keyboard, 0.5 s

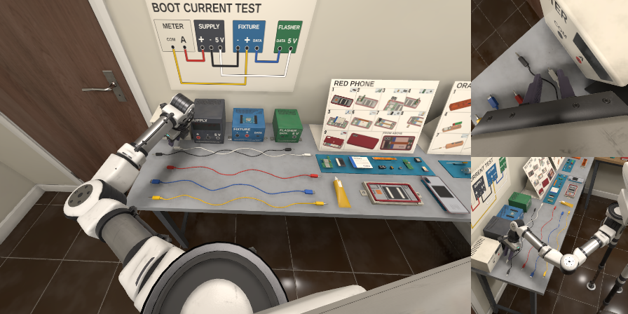R -267 536 559, -40 90 19, 46 1 89, 31. Camera 595, 0 76 66, 100 0 0

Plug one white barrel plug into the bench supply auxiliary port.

> f40 w5
